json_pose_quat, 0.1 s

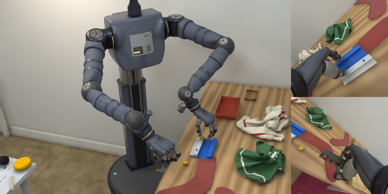R 721 -158 144, 5 5 -100, 69 72 7, 20, tips 17 22 107, 17 70 108, 6 45 63, -10 43 56, -22 42 51. L 537 132 65, 0 0 -100, -77 -64 0, 32, tips 18 -22 126, 24 -69 126, 6 -69 125, -10 -40 66, -21 -39 60. Camera 1695 -594 1025, -82 31 -48, 39 92 -7
{"right": {"position": [0.721, -0.158, 0.144], "rotation": [0.015, 0.373, 0.927, 0.034], "gripper": 0.020, "thumb": [0.017, 0.022, 0.107], "index": [0.017, 0.070, 0.108], "middle": [0.006, 0.045, 0.063], "ring": [-0.010, 0.043, 0.056], "little": [-0.022, 0.042, 0.051]}, "left": {"position": [0.537, 0.132, 0.065], "rotation": [0.001, 0.905, -0.425, 0.003], "gripper": 0.032, "thumb": [0.018, -0.022, 0.126], "index": [0.024, -0.069, 0.126], "middle": [0.006, -0.069, 0.125], "ring": [-0.010, -0.040, 0.066], "little": [-0.021, -0.039, 0.060]}}

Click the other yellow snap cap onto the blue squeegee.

{"right": {"position": [0.719, -0.159, 0.144], "rotation": [0.015, 0.373, 0.927, 0.035], "gripper": 0.005, "thumb": [0.016, 0.025, 0.105], "index": [0.018, 0.064, 0.106], "ring": [-0.011, 0.044, 0.055]}, "left": {"position": [0.553, 0.102, 0.071], "rotation": [-0.008, 0.870, -0.493, 0.006], "gripper": 0.029, "thumb": [0.016, -0.025, 0.125], "middle": [0.006, -0.070, 0.125], "little": [-0.021, -0.039, 0.059]}}
